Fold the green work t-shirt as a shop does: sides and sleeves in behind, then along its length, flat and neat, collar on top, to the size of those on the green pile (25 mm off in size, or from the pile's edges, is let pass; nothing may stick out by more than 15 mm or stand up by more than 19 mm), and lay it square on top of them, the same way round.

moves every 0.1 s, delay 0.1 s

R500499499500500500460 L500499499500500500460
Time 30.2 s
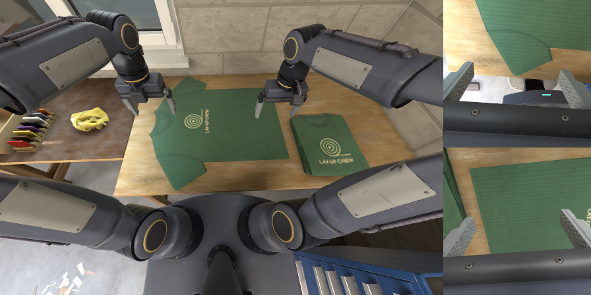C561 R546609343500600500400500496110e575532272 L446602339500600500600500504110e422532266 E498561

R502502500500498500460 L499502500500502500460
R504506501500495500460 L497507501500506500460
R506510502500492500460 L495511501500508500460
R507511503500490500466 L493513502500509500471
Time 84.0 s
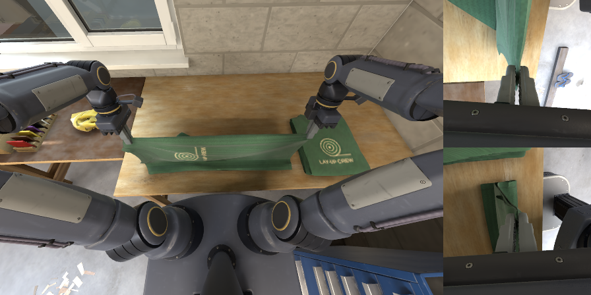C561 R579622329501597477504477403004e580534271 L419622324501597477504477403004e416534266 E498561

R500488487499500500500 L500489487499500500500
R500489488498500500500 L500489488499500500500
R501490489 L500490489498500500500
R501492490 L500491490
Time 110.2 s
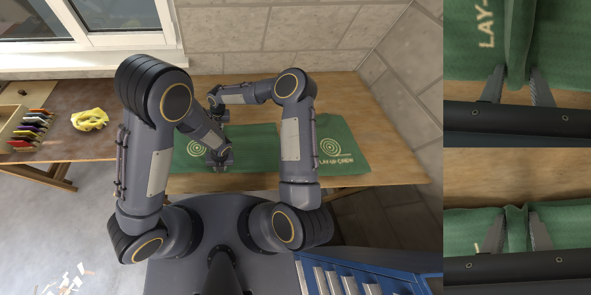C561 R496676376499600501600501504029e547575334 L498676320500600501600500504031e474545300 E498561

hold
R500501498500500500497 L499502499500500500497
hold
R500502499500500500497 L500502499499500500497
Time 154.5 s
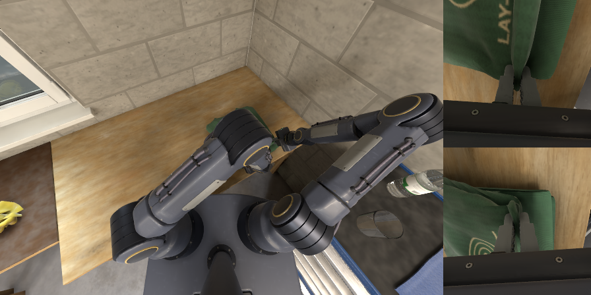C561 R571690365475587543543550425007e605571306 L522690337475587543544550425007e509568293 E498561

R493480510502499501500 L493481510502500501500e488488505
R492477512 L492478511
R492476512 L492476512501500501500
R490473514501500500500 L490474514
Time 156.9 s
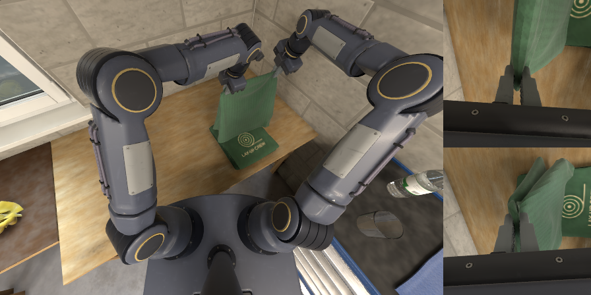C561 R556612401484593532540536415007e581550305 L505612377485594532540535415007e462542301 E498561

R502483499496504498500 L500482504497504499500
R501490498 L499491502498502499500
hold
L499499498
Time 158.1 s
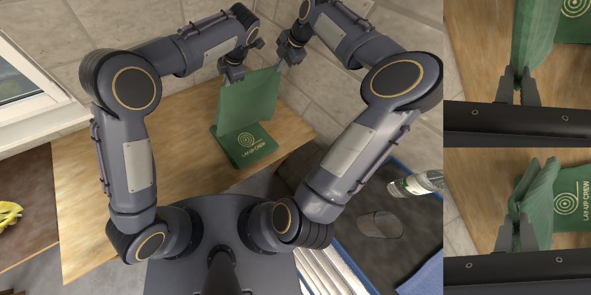C561 R557606401487595528537531412007e579550307 L505606379488595529537531413007e461544303 E498561

hold
hold
hold
hold
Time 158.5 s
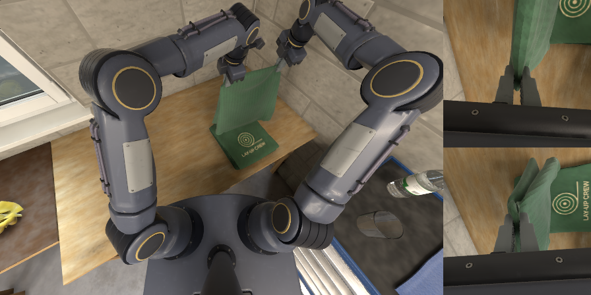C561 R557606401487595528537531412007e579550307 L505606379488595529537531413007e461544302 E498561

hold
hold
hold
hold
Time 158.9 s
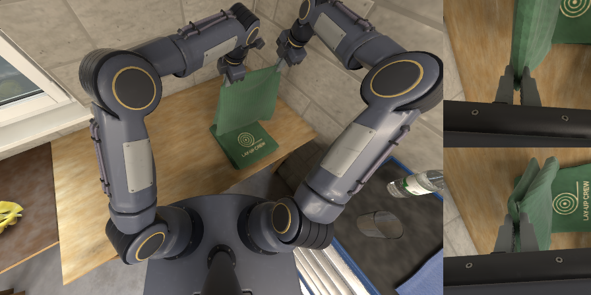C561 R557606401487595528537531412007e579550307 L505606379488595529537531413007e461544302 E498561

hold
hold
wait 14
B500501501
B499504509
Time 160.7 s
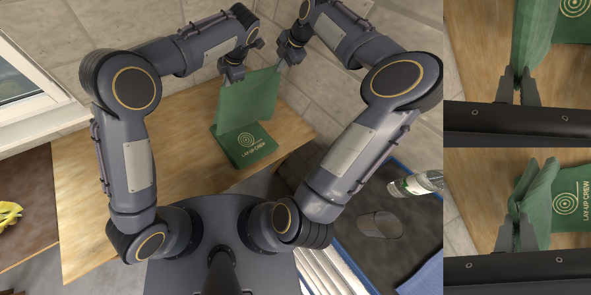C561 R557606401487595528537531412007e579550307 L505606379488595529537531413007e461544303 E498561

B496511522
B493518537
R495497498500500499500 B491524550
B490529561
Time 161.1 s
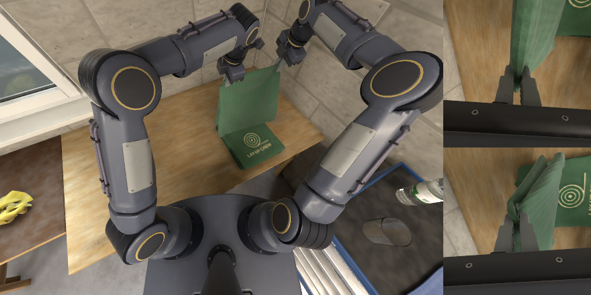C561 R556606401487595528537531412007e578549306 L504606379488595528537531413007e459543302 E498561

B488533567
B488534569
B487533569
R501499498 B488532567
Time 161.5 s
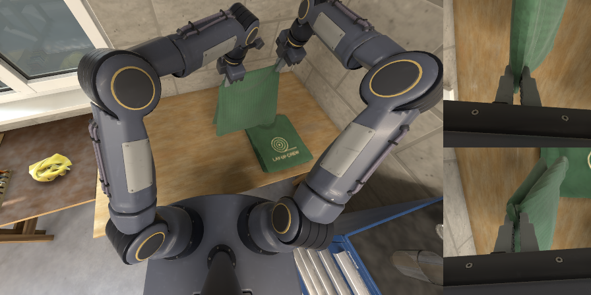C561 R557606401488595528537531412007e575550308 L504606379488595528537531413007e457543300 E498561

B489529561
B491524550
B493519539
B496512525
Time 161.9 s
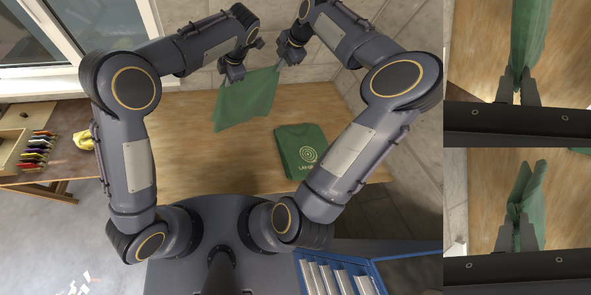C561 R557606401488595528537531412007e579550307 L505606379488595529537531413007e462543302 E498561

B499505510
hold
hold
hold
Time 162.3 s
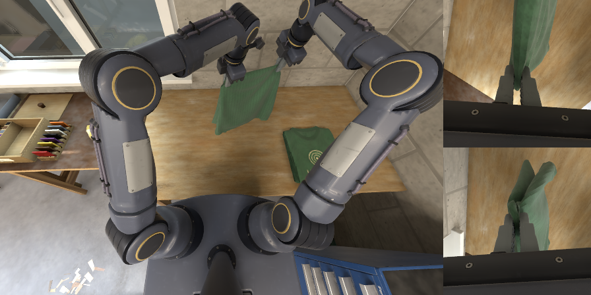C561 R557606401488595528537531412007e579550307 L505606379488595529537531412007e461544303 E498561

hold
hold
hold
hold
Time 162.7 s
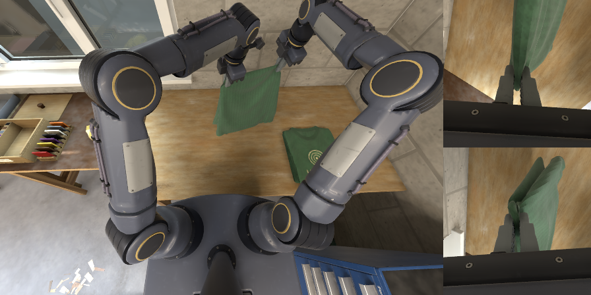C561 R557606401488595528537531412007e579550307 L505606379488595529537531413007e461544303 E498561

hold
hold
hold
hold
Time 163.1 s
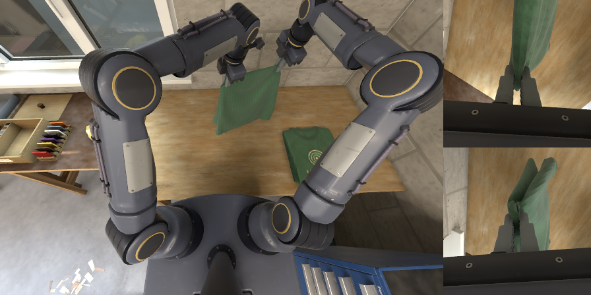C561 R557606401488595528537531412007e579550307 L505606379488595529537531413007e461544303 E498561

hold
hold
hold
hold
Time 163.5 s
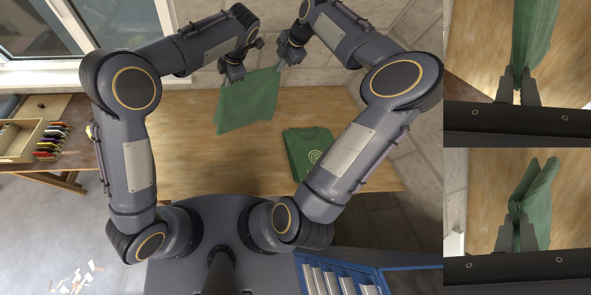C561 R557606401488595528537531412007e579550307 L505606379488595529537531413007e461544303 E498561

hold
hold
hold
hold
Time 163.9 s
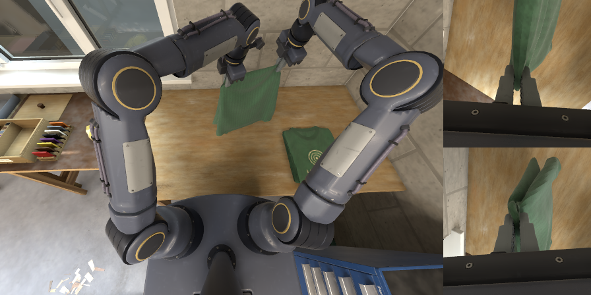C561 R557606401488595528537531412007e579550307 L505606379488595529537531413007e461544303 E498561

hold
hold
hold
hold
hold
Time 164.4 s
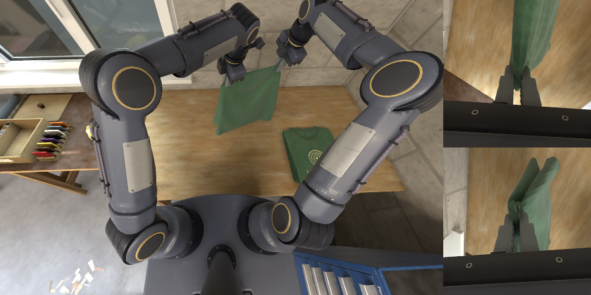C561 R557606401488595528537531412007e579550307 L505606379488595529537531413007e461544303 E498561

hold
hold
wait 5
R502499494500503500500 L500499499500502500500
R506499490501505500500 L502499500501505500500
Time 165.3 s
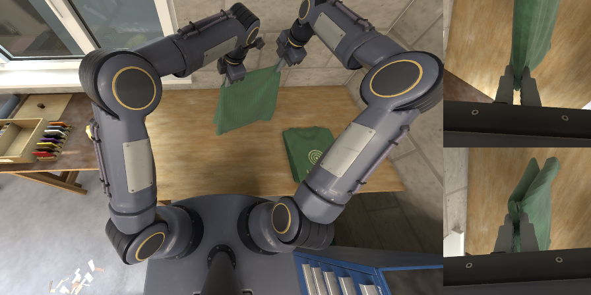C561 R557606401488595528536531412007e579550307 L505606379488595529537531412007e461544302 E498561

R507499488501506500500 L502499500501507500500
R506499487501507500500 L502499500501507500500
R506499486501508500500 L502500501501508500500
R507499485501508500500 L502500501501508500500
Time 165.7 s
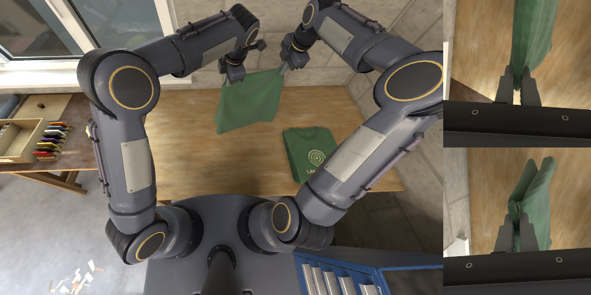C561 R560606397490595530528532410007e580546301 L506606379490595530529532410007e460543303 E498561

R507499484501509500500 L502499500501508500500
R507499482501510500500 L503499501502509500500
R507499482501509500500 L503499501502510500500
R508499481501510500500 L504500501502511500500
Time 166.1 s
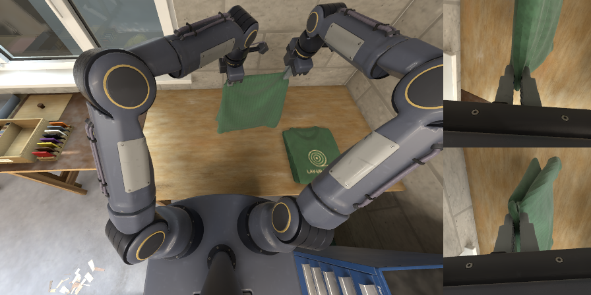C561 R564607389495594533514534407007e580542294 L508606381495594534515534407007e459543303 E498561

R507499481502511500500 L505500501502511500500
R506499480502511500500 L506500502502511500500
R507500479501511500500 L506500502502511500500
R507500479502512500500 L508500502502512500500
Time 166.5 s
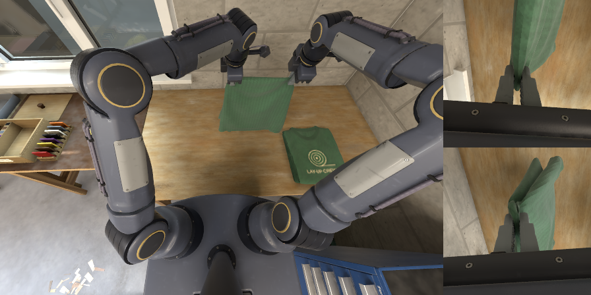C561 R567607381500593536499536407007e580538285 L511607382500593536499536407007e457543303 E498561

R506500479502512500500 L508500501502512500500
R505500477502512500500 L509499502502512500500
R505499478502512499500 L509499502503512499500
R505499478502513499500 L510500502503513499500
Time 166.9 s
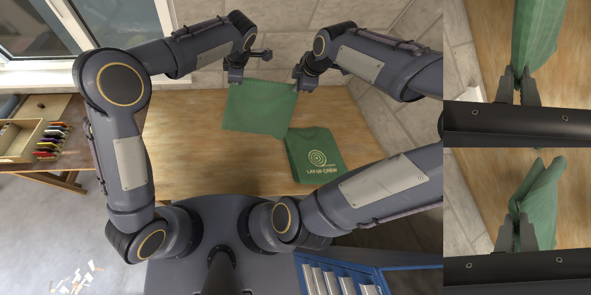C561 R570607372507592538482539410007e579535275 L515607383507592538482539410007e456544305 E498561

R504500478503513499500 L511500501503513499500
R504500477503513499500 L512500501503513499500
R504500477503513499500 L513500501503513499500
R503500478503513499500 L513500501503513499500
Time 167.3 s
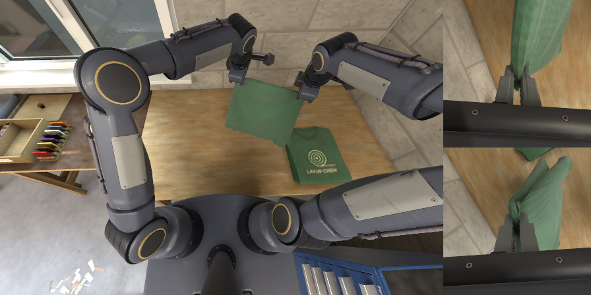C561 R573608363516590540465543417007e578533266 L520607384516590540466543417007e455545306 E498561

R502500478503513498500 L514500501504513498500
R501500478503513498500 L514501501504513497500
R501500479503513498500 L514501500503513497500
R501500479503513497500 L515500500503513498500
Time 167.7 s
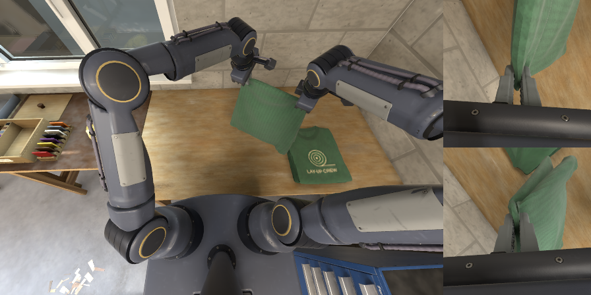C561 R574608354527588540451548427007e578532259 L527608385527588540452548427007e454547309 E498561

R501501479503513497500 L517500500504513497500
R500501480503514497500 L517501499504513497500
R499501481502513497500 L516501498503513497500
R499501481502513497500 L517500498503513497500
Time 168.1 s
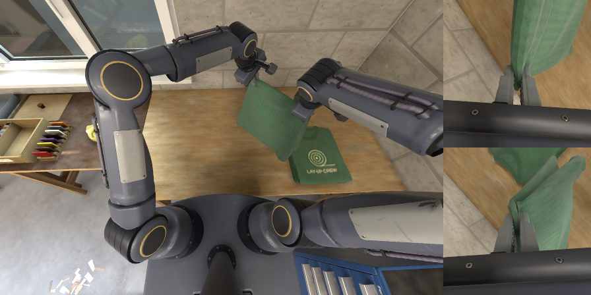C561 R574609345538584537440554441007e578532254 L535609385538584538440554441007e453550312 E498561

R499501482502513497500 L518501498503513497500
R499501482502513497500 L518501497502512497500
R498501483502512498500 L517501498502512497500
R497501485502512498500 L517500497502512497500
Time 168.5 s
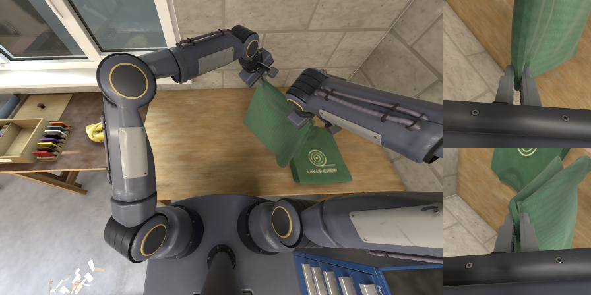C561 R574610338549581532432558455007e578532254 L543610385548581532432558454007e453554316 E498561

R497501485501512497500 L518501496502512497500
R497501486501511497500 L517502496501511498500
R498502487501511498500 L516502496501511498500
R498502487501511498500 L517501496501511497500
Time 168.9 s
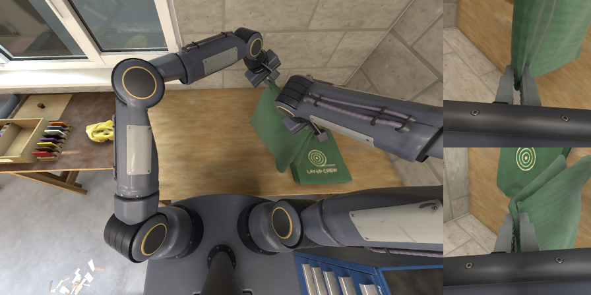C561 R573611332556579525428562469007e578532256 L551611384556579525427561468007e455560321 E498561

R497502488500511498500 L516501496501510497500
R497502489500510498500 L515502495501510498500
R497502490501510498500 L515502495501510498500
R497502491501509498500 L514502494501509498500
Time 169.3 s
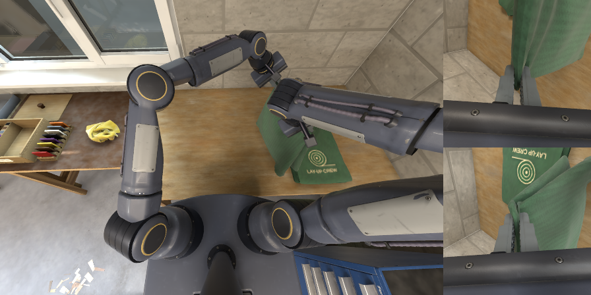C561 R572612327562577516425564481007e578532261 L558612382562577516426564481007e459566325 E498561

R497502492500508499500 L513502495501508498500
R497502492500508499500 L513501495500508498500
R498501493500508498500 L512501495500508499500
R497501493500507498500 L511501495501507499500
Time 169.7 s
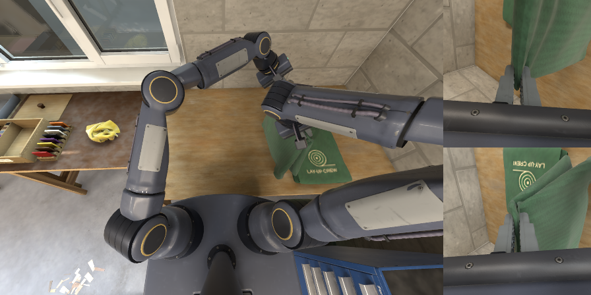C561 R572613325565576509425565490007e577532265 L564613381565575509425566489007e464572327 E498561

R497501494500506499500 L510501495501506498500
R498501495500506499500 L508501495500505498500
L505500496500503499500
R498500498 L501499498
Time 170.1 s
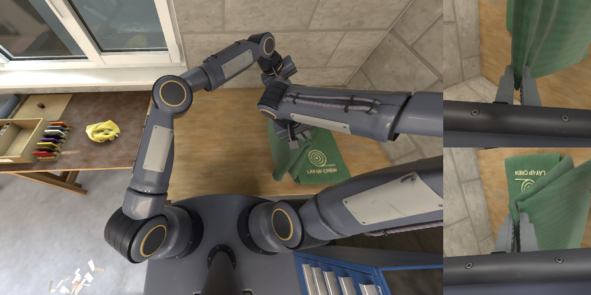C561 R571614322567574502426567497007e576532269 L569614379567574503426567497007e468576328 E498561

hold
hold
hold
hold
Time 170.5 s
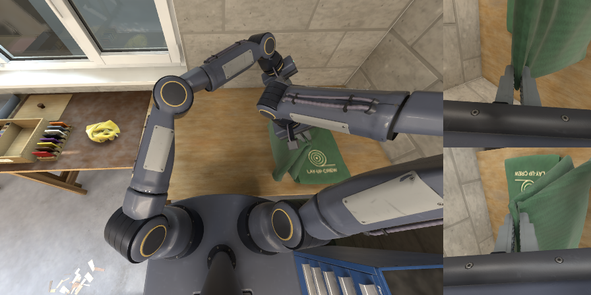C561 R571614322567574502426567497007e576532269 L569614379567574503426567497007e469576328 E498561

L499499500
L499498500
hold
hold
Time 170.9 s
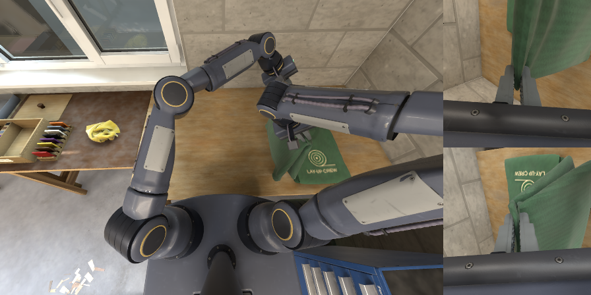C561 R571614322567574502426567497007e576532269 L569614379567574503426567497007e469576328 E498561

hold
hold
hold
hold
hold
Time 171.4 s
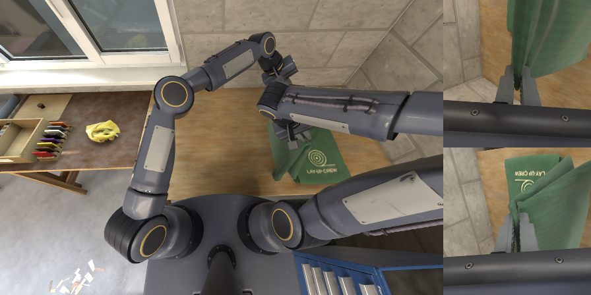C561 R571614322567574502426567497007e576532269 L569614379567574503426567497007e469576328 E498561

hold
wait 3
R499505499 L498505499
R499511499 L498511499
R498514499 L497515499
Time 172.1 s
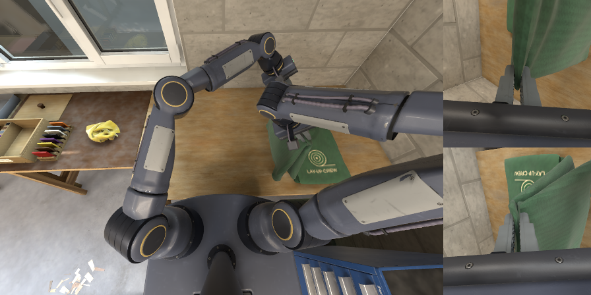C561 R571615322567574502426567497007e576533270 L569615379567574503426567497007e469576328 E498561

R497515498 L497515498
R494516498 L494515498
R491515498 L492515499
R488516498 L488516499
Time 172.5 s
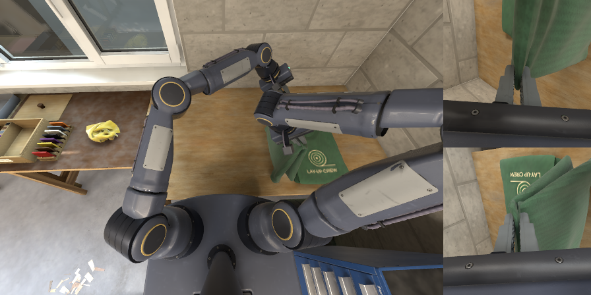C561 R570622322567574502426567497007e575533276 L568622379567574503426567497007e466578330 E498561

R486516498 L485516498
R484515498 L483514498
R482515498 L482514498
R481515498 L481515498
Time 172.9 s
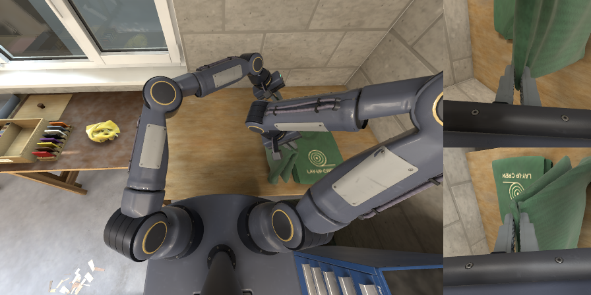C561 R564629322567574502426567497007e573535285 L562629379567574503426567497007e459579331 E498561

R480516498 L480516499
R480517498e489510527 L480517499500501501500
R480518498501500501500e488512527 L480518498
R480519499 L480518498
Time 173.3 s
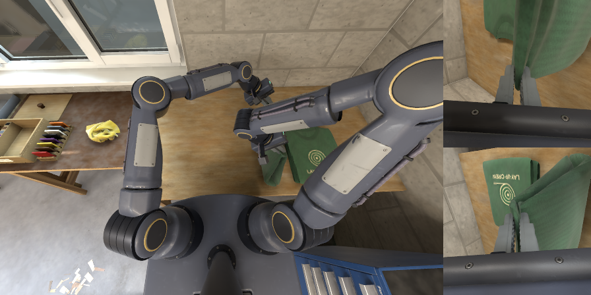C561 R556637322567574502426567497007e568539296 L554637378567574502426567497007e452580332 E498561

R480518499500500501500 L480518498500500501500
R479519498500500502500 L480519498500500502500
R479520497500500502500 L479520498
R480520498500501502500 L479520498500500502500
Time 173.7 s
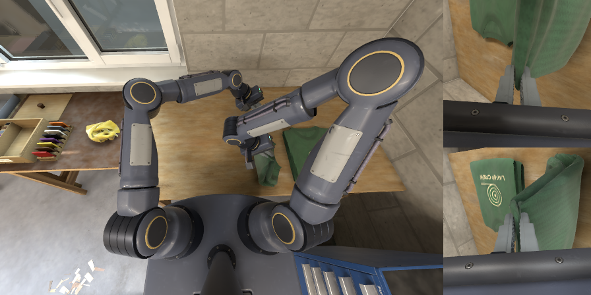C561 R547645321566575502425566497007e560544307 L546645378565576502424565497007e445582333 E498561

R479520499500501502500 L479520498500500502500
R479520498500500503500 L479520498500500502500
R478520498 L479521499500500502500
R479520498500500502500 L480520498500500503500
